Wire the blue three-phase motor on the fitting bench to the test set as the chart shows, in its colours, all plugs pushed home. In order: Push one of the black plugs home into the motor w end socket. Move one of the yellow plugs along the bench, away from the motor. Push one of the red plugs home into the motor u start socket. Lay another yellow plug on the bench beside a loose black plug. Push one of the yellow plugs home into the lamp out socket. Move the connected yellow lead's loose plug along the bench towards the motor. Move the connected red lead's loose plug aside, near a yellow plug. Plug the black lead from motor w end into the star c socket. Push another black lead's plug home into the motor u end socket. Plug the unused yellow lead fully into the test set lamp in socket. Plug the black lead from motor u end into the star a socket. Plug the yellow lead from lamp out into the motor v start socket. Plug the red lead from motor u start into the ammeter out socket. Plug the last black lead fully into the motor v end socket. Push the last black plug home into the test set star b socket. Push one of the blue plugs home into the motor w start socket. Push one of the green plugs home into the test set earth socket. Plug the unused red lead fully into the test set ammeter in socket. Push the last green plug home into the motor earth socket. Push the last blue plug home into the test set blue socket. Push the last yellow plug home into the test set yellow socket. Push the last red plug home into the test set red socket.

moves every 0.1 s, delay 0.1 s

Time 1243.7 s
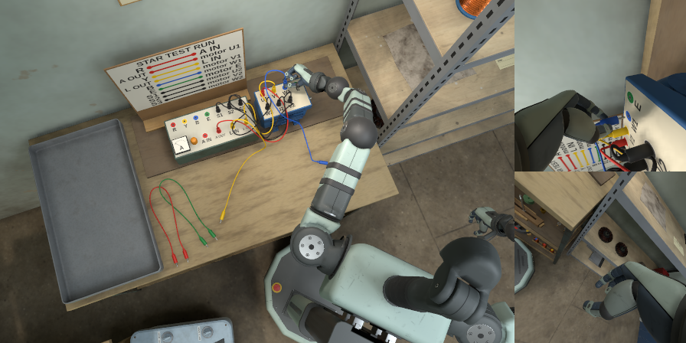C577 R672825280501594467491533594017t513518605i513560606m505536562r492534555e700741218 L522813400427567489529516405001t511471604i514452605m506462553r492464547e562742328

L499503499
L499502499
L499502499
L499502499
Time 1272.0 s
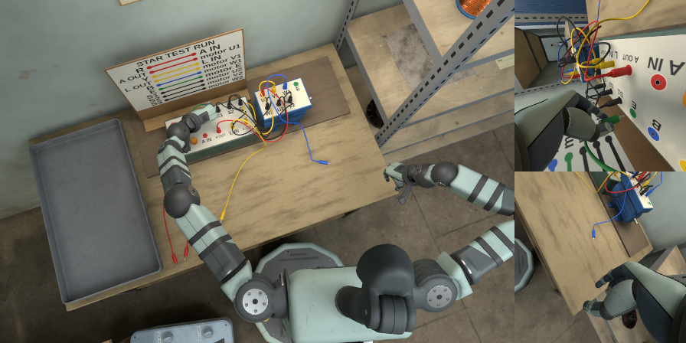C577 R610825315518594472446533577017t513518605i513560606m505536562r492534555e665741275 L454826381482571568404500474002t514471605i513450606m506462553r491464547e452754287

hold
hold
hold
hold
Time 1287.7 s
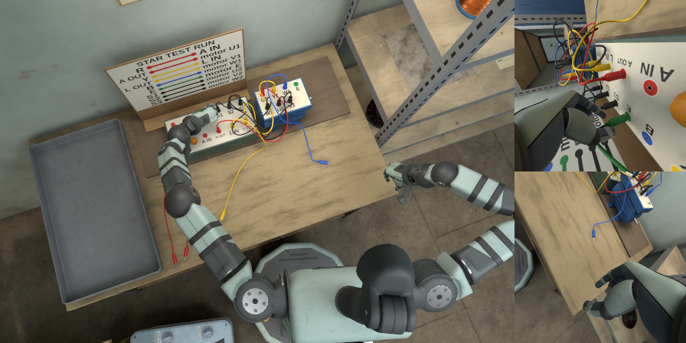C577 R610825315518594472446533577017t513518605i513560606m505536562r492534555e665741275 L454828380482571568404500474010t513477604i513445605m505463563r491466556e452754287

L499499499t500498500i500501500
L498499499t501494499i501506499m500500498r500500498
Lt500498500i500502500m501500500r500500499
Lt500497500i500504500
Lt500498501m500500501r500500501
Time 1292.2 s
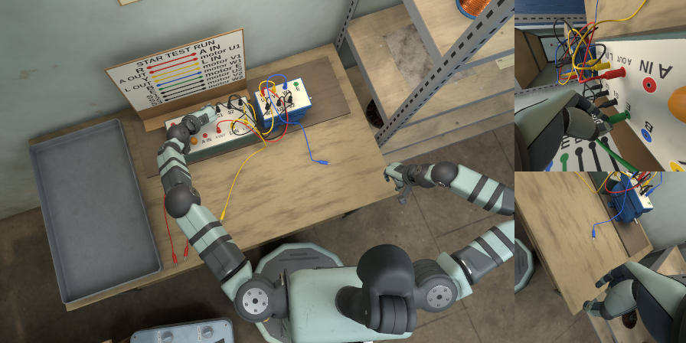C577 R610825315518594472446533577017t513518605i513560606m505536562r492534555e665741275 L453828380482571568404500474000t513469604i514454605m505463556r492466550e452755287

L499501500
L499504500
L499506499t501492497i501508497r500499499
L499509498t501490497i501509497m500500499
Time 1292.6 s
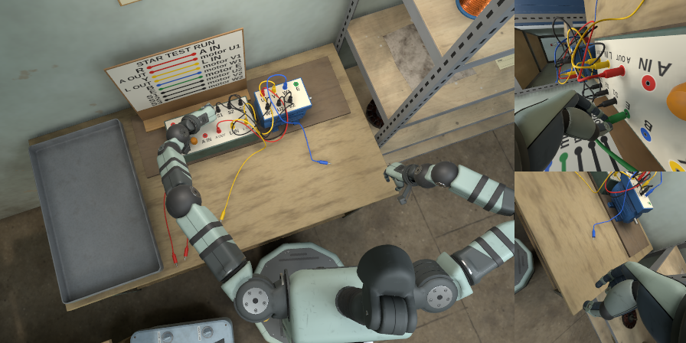C577 R610825315518594472446533577017t513518605i513560606m505536562r492534555e665741275 L453829381482570569404501474000t512468604i514453605m505463555r492465549e452757288

L498511498t502489497i502511496m500499498r500499499
L497511497t502488496i502512495r500499499
L497511497t503487495i503514494
L496511497t503486495i503515494
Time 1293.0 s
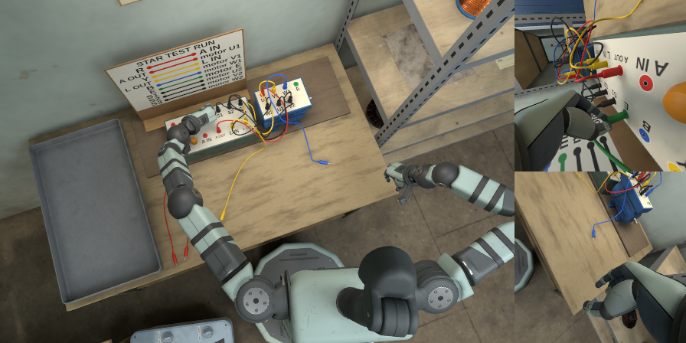C577 R610825315517594472446533577017t513518605i513560606m505536562r492534555e665741276 L453829381482570569403501474000t511467604i513453605m505462553r492464548e452759288

L496511496
hold
hold
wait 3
L499503498
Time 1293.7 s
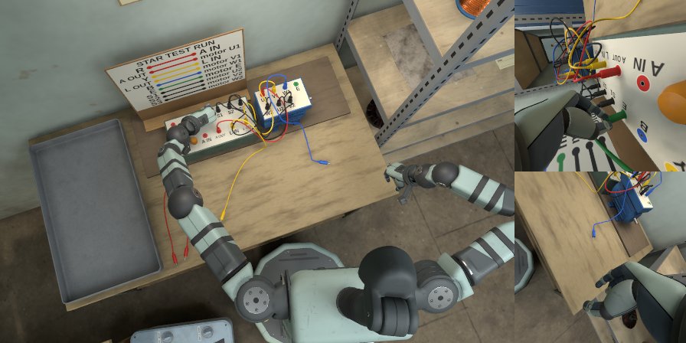C577 R610825315517594472446533577017t513518605i513560606m505536562r492534555e665741276 L453830381482570569403501474000t513467604i515453606m505462553r492463547e452760288

L500498498i501515494
L500498499t500492497i500510496m500501502r500501501
L500498498t499503499i498500498m500500505r500501504
Lt499510500i498492500m500502507r500503506
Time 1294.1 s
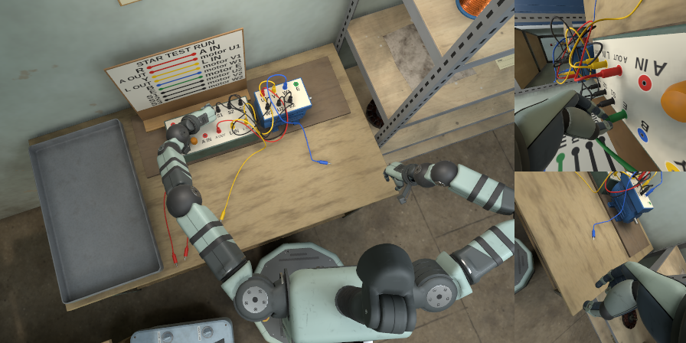C577 R610825315518594472446533577017t513518605i513560606m505536562r492534555e665741276 L453830381482571568404501474000t513467604i515453606m505463554r492464548e452758288

Lt499510500i498491500m500500505r500502506
Lt500508501i499491501m500500502r500501504
Li499496500m500500502
Lt500501500i500499500m500500502r500500501
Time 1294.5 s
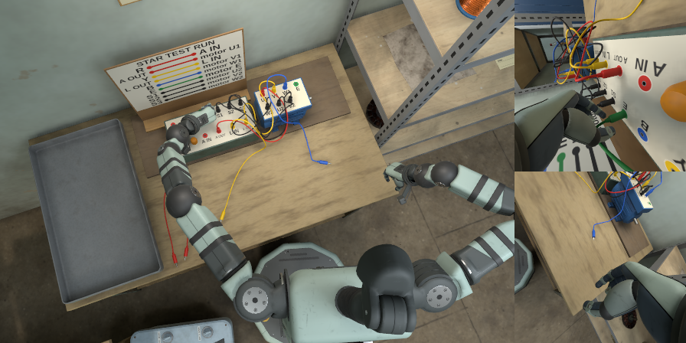C577 R610825315518594472446533577017t513518605i513560606m505536562r492534555e665741275 L453829380482571568404500474011t513477604i513444606m506463560r492466555e452757288

Lr500500501
L502498495t500504500i500497500m500500501
L503497490e495491496
L504496485i500497500e492486493
L505493482
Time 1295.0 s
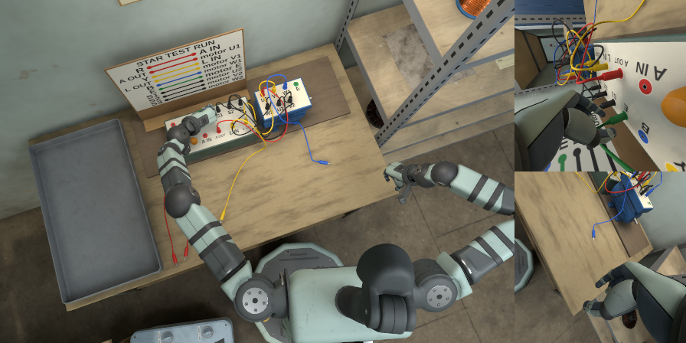C577 R610825315518594472446533577017t513518605i513560606m505536562r492534555e665741275 L453829379482571568404500474015t513480604i513441605m506463562r492466556e451755287

L505485481
L505480482
L504485488
hold
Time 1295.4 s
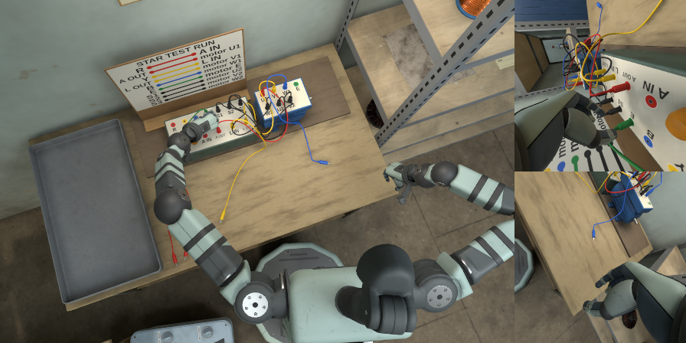C577 R610825315518594472446533577017t513518605i513560606m505536562r492534555e665741275 L455824371482571568404501474017t513481605i513440605m506463562r492466556e447744282

hold
hold
L500499499
hold
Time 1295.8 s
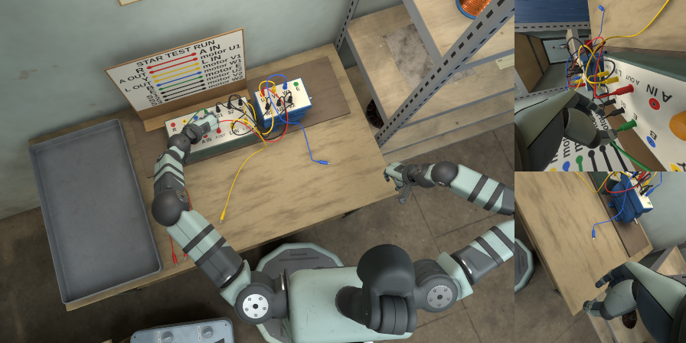C577 R610825315518594472446533577017t513518605i513560606m505536562r492534555e665741276 L456823370482571568404501473017t513481605i513440605m506463562r492466556e447742282

L500498498
L500498498
hold
L500499499500500501500
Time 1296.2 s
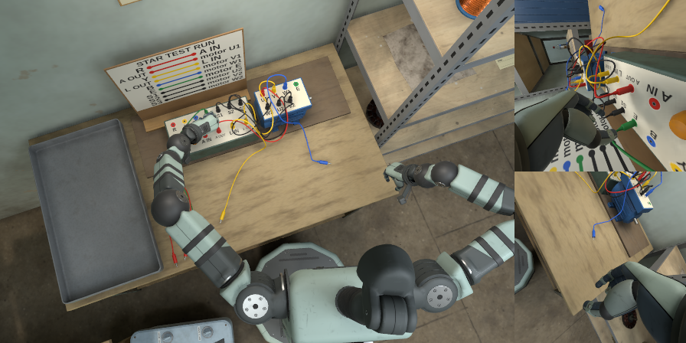C577 R610825315518594472446533577017t513518605i513560606m505536562r492534555e665741275 L456822370482571568404501474017t513481605i513440605m506463562r492466556e447742281

hold
hold
L501491495
L503481490
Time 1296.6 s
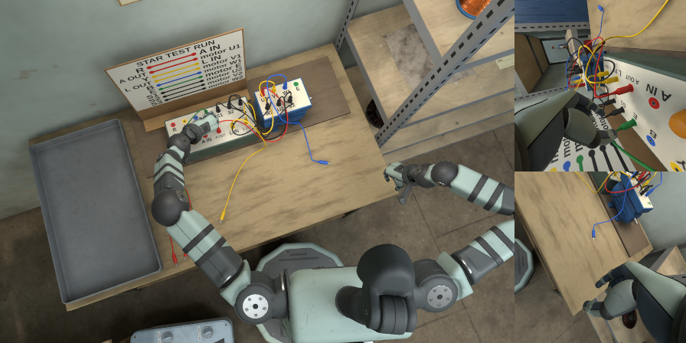C577 R610825315518594472446533577017t513518605i513560606m505536562r492534555e665741276 L456822370481571568404500474017t513481605i513440605m506463562r492466556e447741282

L506473482
L509469474
L511469469
L512474466
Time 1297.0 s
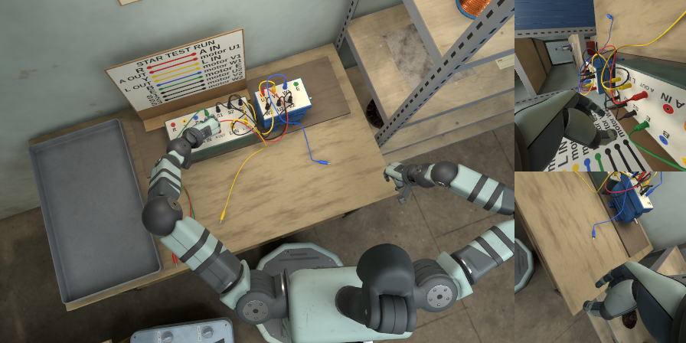C577 R610825315518594472446533577017t513518605i513560606m505536562r492534555e665741275 L459810362481571568404500473017t513481605i513440605m506463562r492466556e445730275

L513479463
L513482463e497478471
L513486464
L512489467
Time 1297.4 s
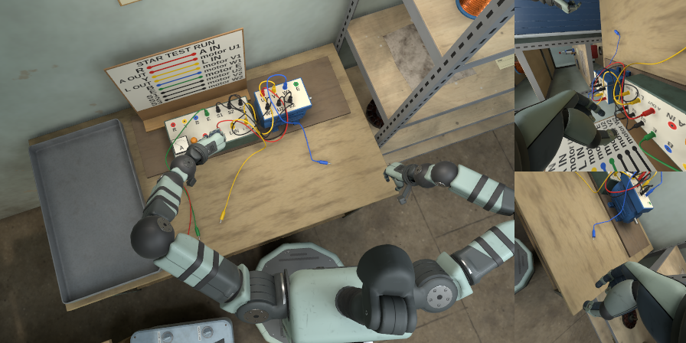C577 R610825315518594472446533577017t513518605i513560606m505536562r492534555e665741276 L464801346481571568404500473017t513481605i513440605m506463562r492466556e444717262

L509492474
L506495482
L504498490
hold
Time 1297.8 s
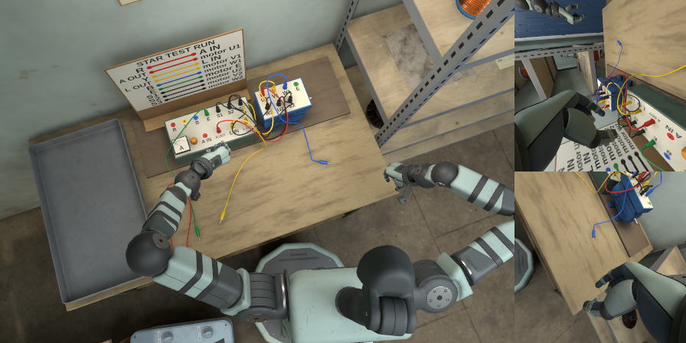C577 R610825315518594472446533577017t513518605i513560606m505536562r492534555e665741275 L468798336482571568404500474017t513481605i513440605m506463562r492466556e444711254

hold
hold
hold
hold
B500500503
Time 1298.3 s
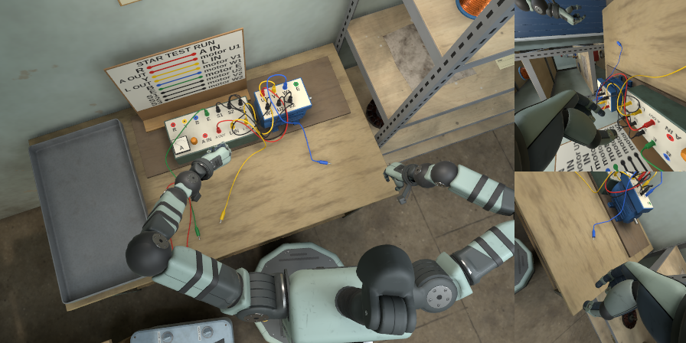C577 R610825315518594472446533577017t513518605i513560606m505536562r492534555e665741276 L468799336482571568404500474017t513481605i513440605m506463562r492466556e444711253

B500502510
B500503520
B501505532
B501507543
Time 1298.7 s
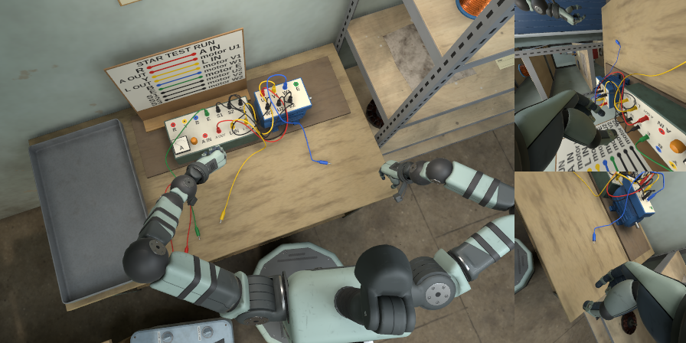C577 R605825317519594473442533575017t513518605i513560606m505536562r492534555e663741279 L463798332479571567405500469017t513481605i513440605m506463562r492466556e442711250

B501508551
B501509558
B501510565
L500499498 B501511571
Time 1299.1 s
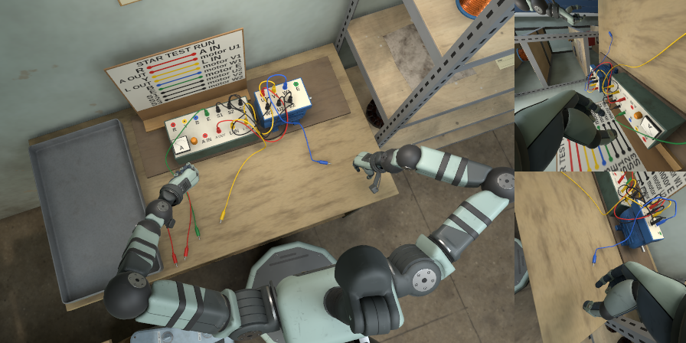C577 R583825325523594476431533564017t513518605i513560606m505536562r492534555e648741295 L440799316468571563411500454017t513481605i513440605m506463562r492466556e435711233

B501512575
B501512576
B501512577
B501512577
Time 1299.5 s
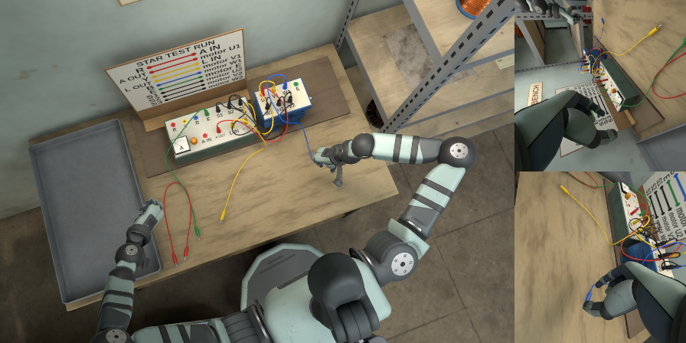C577 R552825329528594482418533547017t513518605i513560606m505536562r492534555e623741315 L415799287454571554424500435017t513481605i513440605m506463562r492466556e429711206

B501511573
B501511570
B501510564
B501509556
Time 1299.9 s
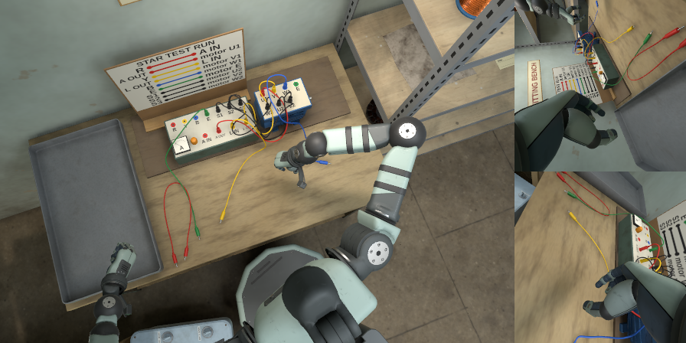C577 R522825326531594489410533528017t513518605i513560606m505536562r492534555e593741328 L398799255444571542440500420017t513481605i513440605m506463562r492466556e429711178

B501507549
B500506539
B500505529
B500503518
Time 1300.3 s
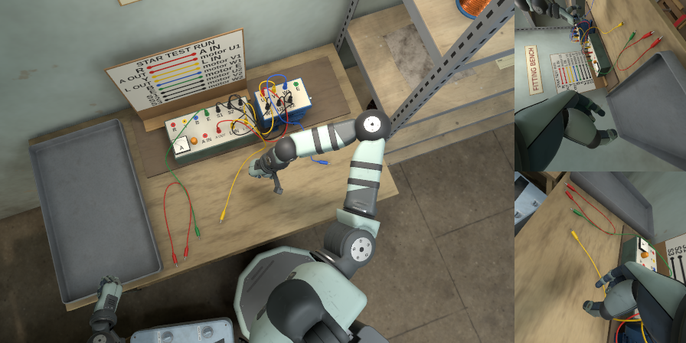C577 R504825321533594493407533515017t513518605i513560606m505536562r492534555e573741333 L390799234438571534452500412017t513481605i513440605m506463562r492466556e433711160

hold
hold
hold
hold
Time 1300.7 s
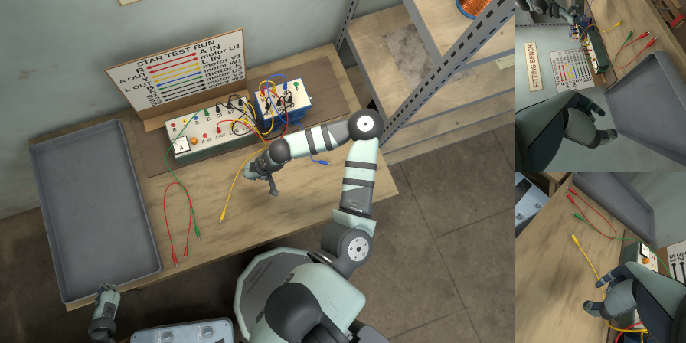C577 R501825320533594494406533513017t513518605i513560606m505536562r492534555e568741333 L390799230438571533454500411017t513481605i513440605m506463562r492466556e434711156

hold
hold
R492497492498500502500
R483496485494501503500
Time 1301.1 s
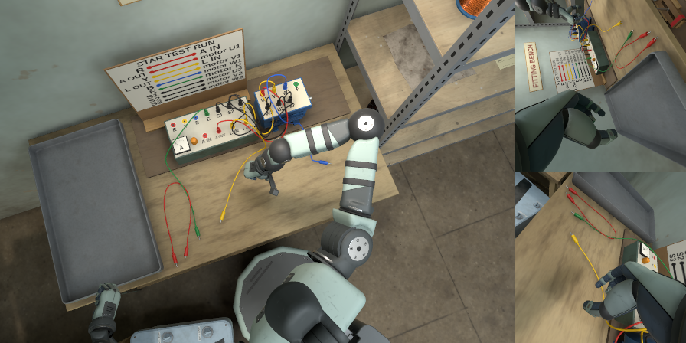C577 R501825319532594494406533513017t513518605i513560606m505536562r492534555e568741333 L390799230438571533454500411017t513481605i513440605m506463562r492466556e434711156

R473498477491502505500
R465501470489502507500
R461504466488502507500
R460506466488502507500
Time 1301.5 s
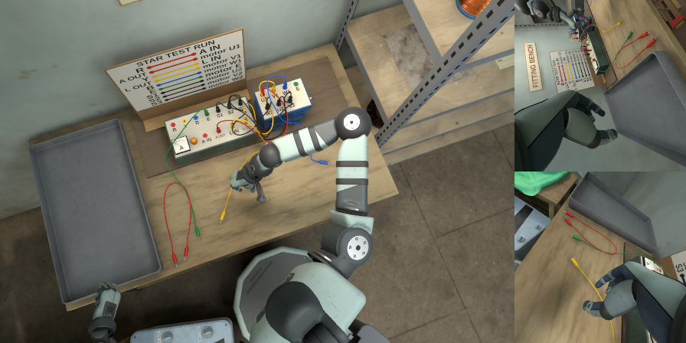C577 R487825308524595479404527511017t513518605i513560606m505536562r492534555e560740334 L390799230438571533454500411017t513481605i513440605m506463562r492466556e434711156

R461509467487502508500e471517502
R462510468487502508500e472521501
R463513468488503508500e471524499
R463515468488503508500
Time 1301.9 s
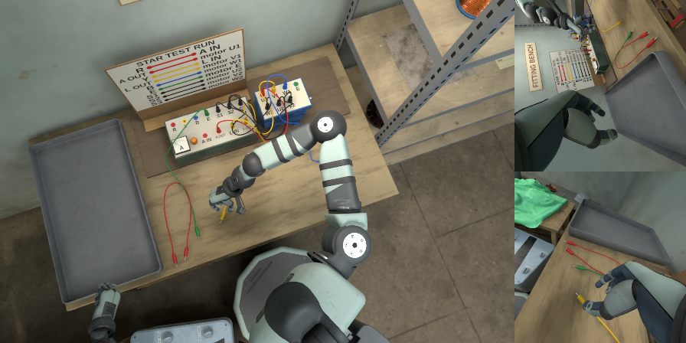C577 R469829293513591461402518510017t513518605i513560606m505536562r492534555e546746335 L390799230438571533454500411017t513481605i513440605m506463562r492466556e434711156

R463518468487502508500
R463519470488502508500
R465523471488503508500
R468527473488503508500
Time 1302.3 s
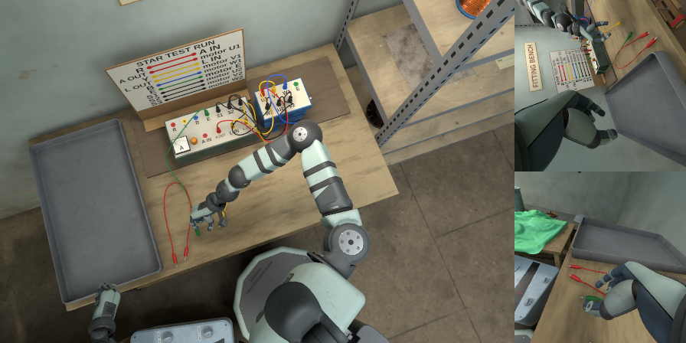C577 R452837279502583445401510511017t513518605i513560606m505536562r492534555e532758332 L390799230438571533454500411017t513481605i513440605m506463562r492466556e434711156

R473530477489502507500
R478531482490502507500
R487527489493502505500
R495521495496501503500
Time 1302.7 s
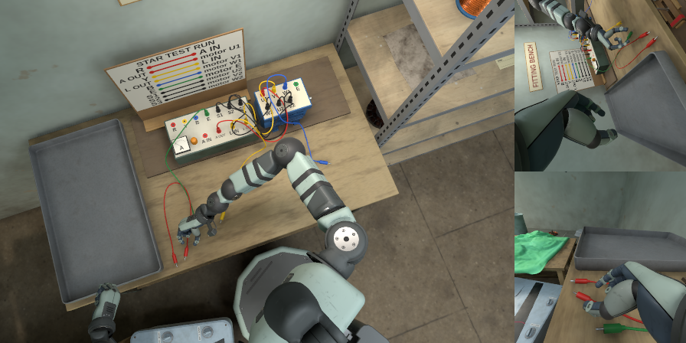C577 R440850269493573432401502513017t513518605i513560606m505536562r492534555e523774326 L390799230438571533454500411017t513481605i513440605m506463562r492466556e434711156

R500513499498501502500
hold
hold
hold
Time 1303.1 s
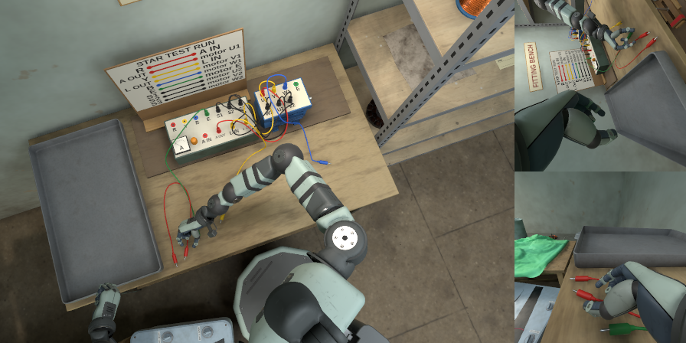C577 R439854268490571430401500514017t513518605i513560606m505536562r492534555e522780323 L390799230438571533454500411017t513481605i513440605m506463562r492466556e434711156

hold
hold
hold
R502499501
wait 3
R498503497t500503500i500497500m501500500
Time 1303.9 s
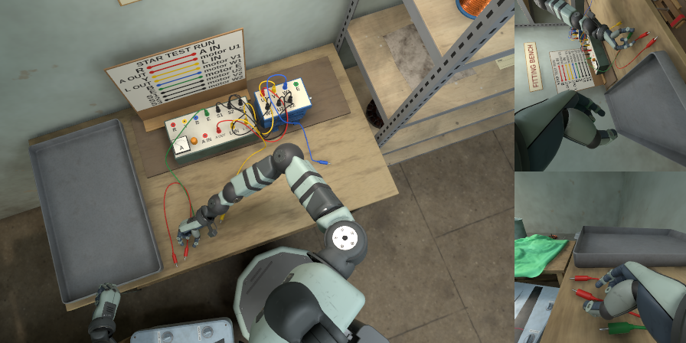C577 R440854269490571430401500514017t513518605i513560606m505536562r492534555e522780324 L390799230438571533454500411017t513481605i513440605m506463562r492466556e434711156

R495507493500501500500t500505499i500495499e496510493
R496509492t500501500i500498500
R497510493500501501500t500502500i500497500
R499510495500501501500t500506499i500493499m500500499r500500499
